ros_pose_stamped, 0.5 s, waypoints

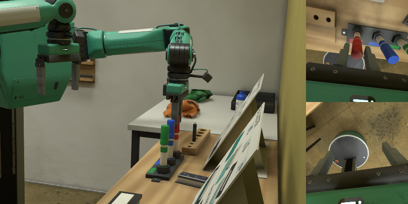R 458 -202 255, 0 0 -100, 0 -100 0, 110. L 626 142 137, 0 0 -100, 32 -95 0, 34. Base. Camera 1360 -1026 453, -57 80 -19, 81 58 4
right_pose: {position: {x: 0.4584, y: -0.2018, z: 0.2553}, orientation: {x: -1.000, y: 0.000, z: 0.001, w: 0.000}}
right_gripper: {position: 0.1100}
left_pose: {position: {x: 0.6260, y: 0.1418, z: 0.1368}, orientation: {x: -0.986, y: -0.165, z: 0.001, w: 0.002}}
left_gripper: {position: 0.0337}
base: {forward: 0.0000, left: 0.0000, turn_left: 0.000}

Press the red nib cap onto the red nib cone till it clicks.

right_pose: {position: {x: 0.4586, y: -0.2019, z: 0.2551}, orientation: {x: -1.000, y: 0.000, z: 0.001, w: 0.000}}
left_pose: {position: {x: 0.6245, y: 0.1409, z: 0.1733}, orientation: {x: -0.986, y: -0.165, z: 0.000, w: 0.002}}
left_gripper: {position: 0.0692}
